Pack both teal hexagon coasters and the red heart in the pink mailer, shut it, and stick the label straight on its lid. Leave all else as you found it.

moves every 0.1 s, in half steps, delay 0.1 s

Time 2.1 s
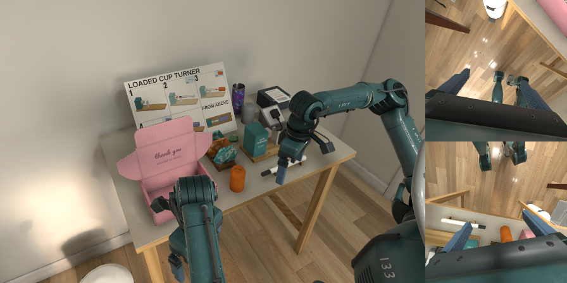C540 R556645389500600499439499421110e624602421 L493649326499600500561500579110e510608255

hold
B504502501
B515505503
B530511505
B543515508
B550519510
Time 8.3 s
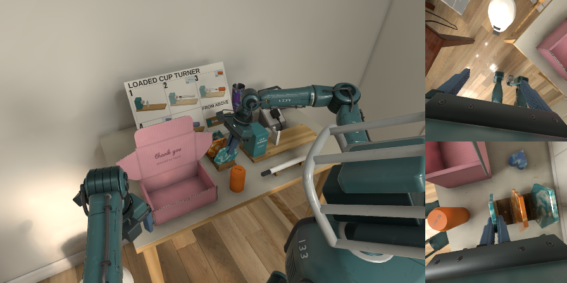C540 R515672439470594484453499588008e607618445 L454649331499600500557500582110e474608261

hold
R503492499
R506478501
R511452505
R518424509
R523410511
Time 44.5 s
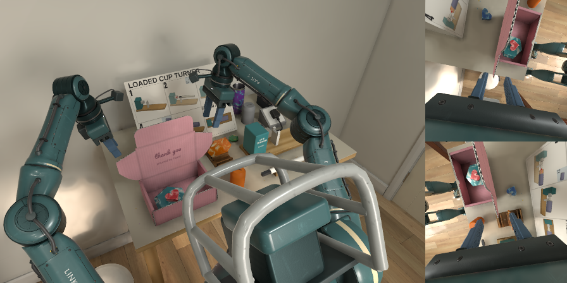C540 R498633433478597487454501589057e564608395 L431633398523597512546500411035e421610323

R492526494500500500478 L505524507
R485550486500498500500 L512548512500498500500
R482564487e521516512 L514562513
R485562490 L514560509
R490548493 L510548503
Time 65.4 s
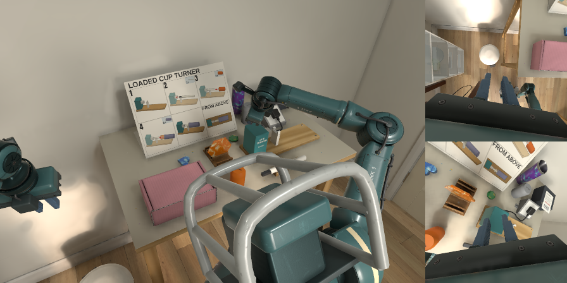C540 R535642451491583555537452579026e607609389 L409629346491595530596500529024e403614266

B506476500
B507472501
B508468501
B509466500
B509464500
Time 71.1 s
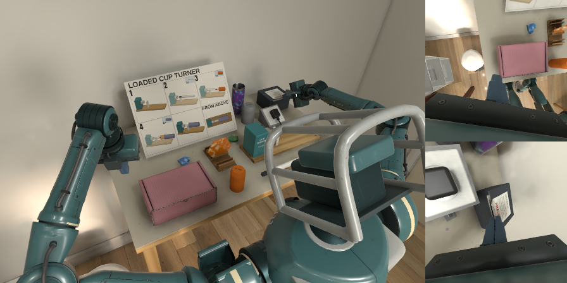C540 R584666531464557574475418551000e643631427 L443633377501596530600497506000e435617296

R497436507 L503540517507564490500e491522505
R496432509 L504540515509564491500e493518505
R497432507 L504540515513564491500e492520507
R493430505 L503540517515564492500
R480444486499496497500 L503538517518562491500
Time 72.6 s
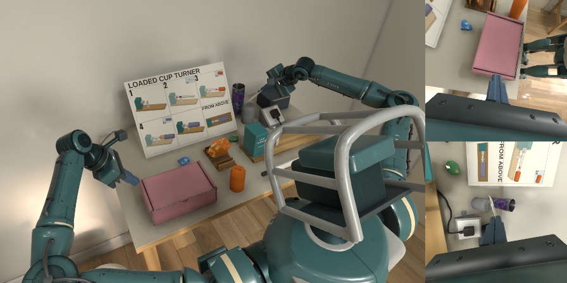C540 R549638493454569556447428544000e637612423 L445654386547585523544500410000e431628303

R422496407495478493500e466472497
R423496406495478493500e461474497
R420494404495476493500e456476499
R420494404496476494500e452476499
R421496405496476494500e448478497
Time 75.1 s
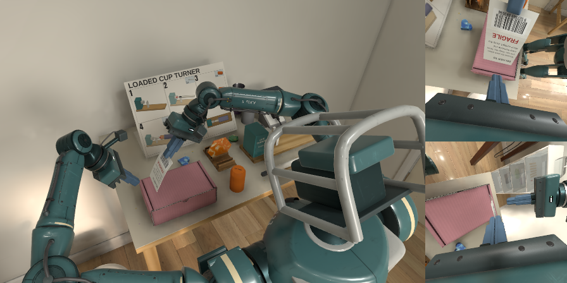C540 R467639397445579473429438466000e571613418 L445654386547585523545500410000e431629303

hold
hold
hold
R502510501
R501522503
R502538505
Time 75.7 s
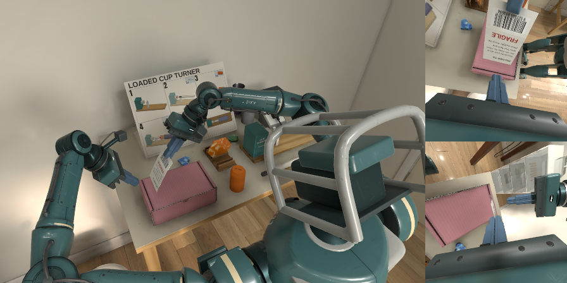C540 R467639397444579473429438466000e571613418 L445654386547585523545500410000e431629303

R505546504
R514538509
R523526513 L502502501
R529524514 L511504505
R527524513 L523510511
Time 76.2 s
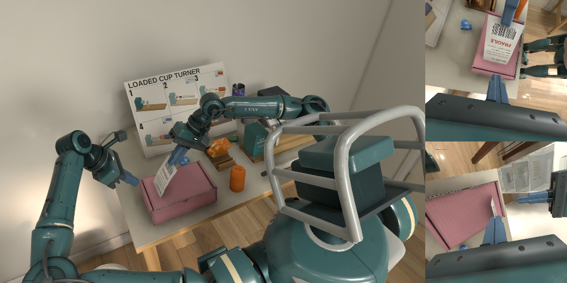C540 R470649399444579473429438466000e575617423 L445654386547585523545500410000e431629303

R525524512 L539518521
R523526511 L551526527
R520530510 L559528530e501492521
R518530509 L559526530e502490523
R518532509e518506509 L555528529e500494522
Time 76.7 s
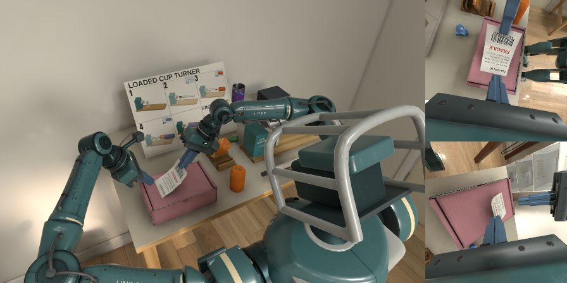C540 R477656403444579473429438466000e581620427 L456659392547585523545500410000e431628306

R514532507 L546530524
R512526503 L527532513
R507518503 L509532504
R504510502 L501526498
L498518499
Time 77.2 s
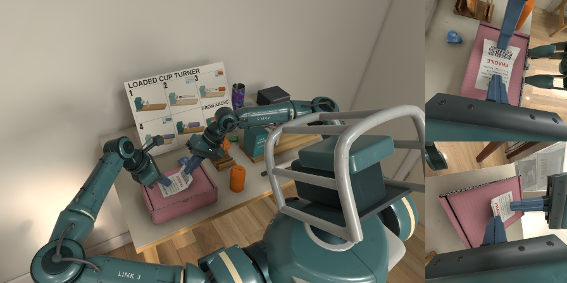C540 R480663404444579473429438466000e585622429 L466667397547585523545500410000e431629310

hold
hold
L500508500
hold
R500500500500500500530
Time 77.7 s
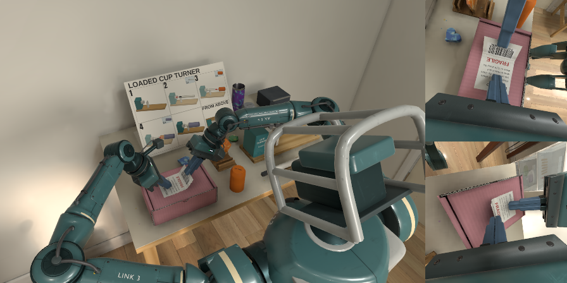C540 R480664404444579474429438466000e585622430 L466669397547585524545500411000e430630310

hold
L500506500
hold
hold
hold
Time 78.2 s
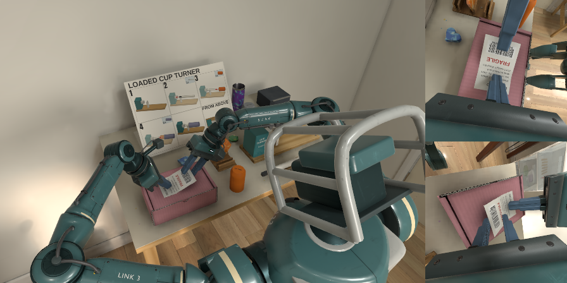C540 R480664404444579474429438466030e585622430 L466669397547585524545500411000e430630310

R502500501
R506496505
R515492510
R531486515
R543480521
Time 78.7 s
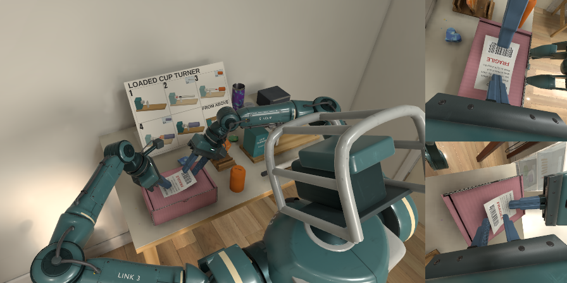C540 R482663405444579474429438466030e587622430 L466669397547585524545500411000e430630310

R550472520
R553464514498500499500 L500504500
R559452506 L500488500
R562440501 L504470502500502500500
R563436497e555472491 L529466514e507476519
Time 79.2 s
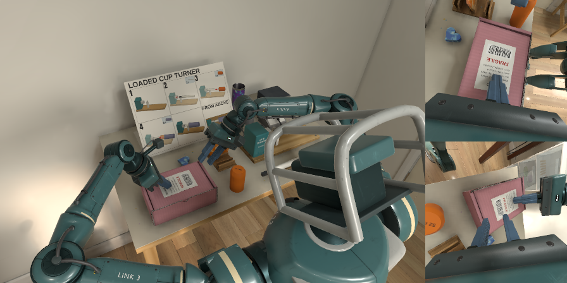C540 R496654409444578473429438466030e601620432 L466668397547585523545500411000e430629310

R560440495 L551478527
R548452496 L542500523
R534466499 L520520510
R516484499 L505530503
L502532501
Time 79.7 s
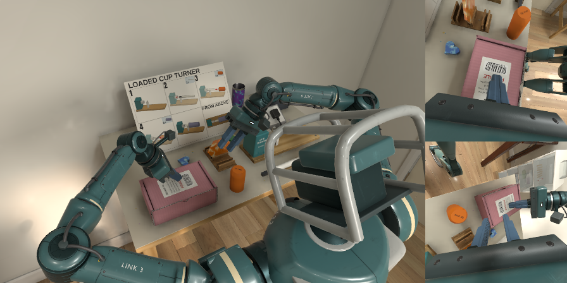C540 R510640408444579474429438466030e613615430 L474666401547585523544500410000e432626316

R500500500 L500520500
L499504497
L499488497
L504470502
L530466516e509476522
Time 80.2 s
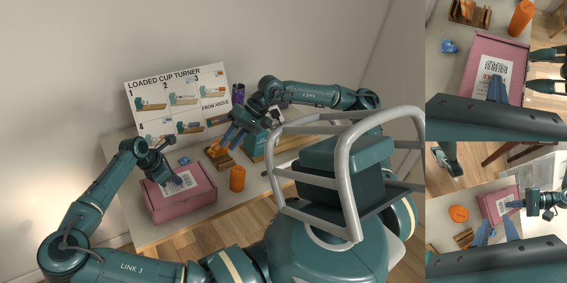C540 R511639408444579473429438466030e614615430 L474668401548585523544500410000e431627315

L551478527e514472536
L543500521
L520520510
L505530503
L503532499
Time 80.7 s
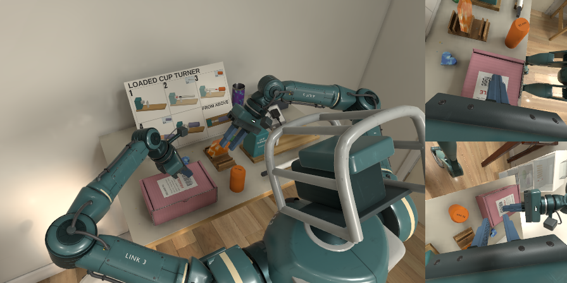C540 R511639408444579473429438466030e614615430 L482665405547585523544500410000e433623321

L501520498
L500508500
hold
hold
hold
L500484500497500501540
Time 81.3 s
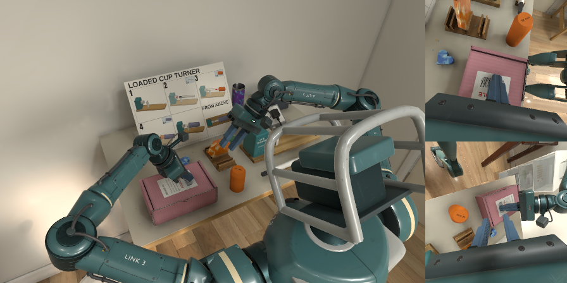C540 R511639408444579473429438466030e614615430 L483669405548585524544501410000e433625321

L496460498497500501540
L480438482500500500540e500482476
L458430458500500500540e496486452
L437434437500500500532e493500432
L425442424e492514425
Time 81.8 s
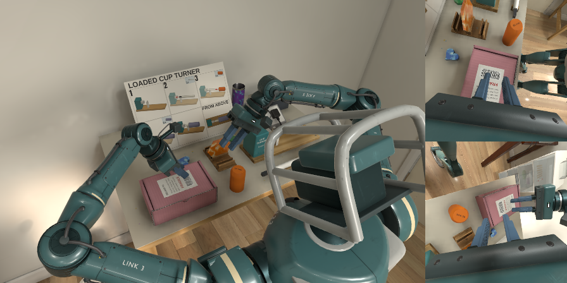C540 R511639408444579473429438466030e614615430 L477656399547585523544500410032e433622317

L422446418e493518426
L426450423e497516437
L442462441
L461476461
L481488480
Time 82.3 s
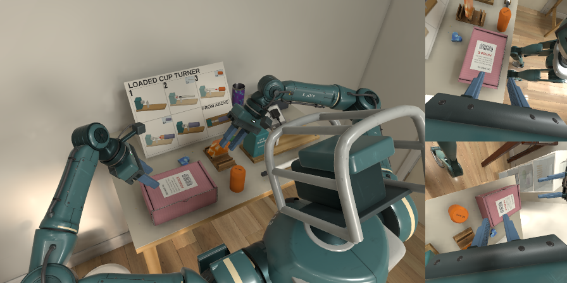C540 R511639408444579473429438466030e614615430 L458643380547585524544500410050e432626299

L495496493500500500500
hold
hold
hold
hold
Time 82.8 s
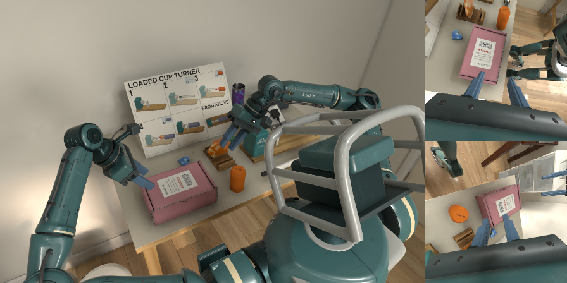C540 R511639408444579473429438466030e614615430 L457642378547585524544500410050e432627297

hold
hold
hold
hold
hold
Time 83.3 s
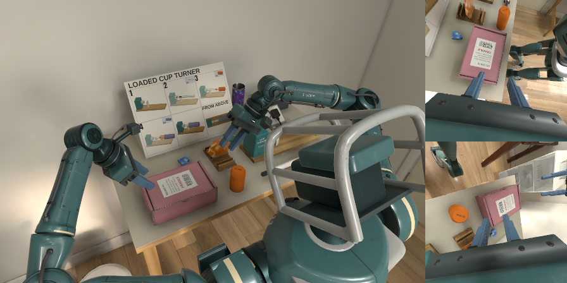C540 R511639408444579473429438466030e614615430 L457642378547585523544500410050e432627298

done
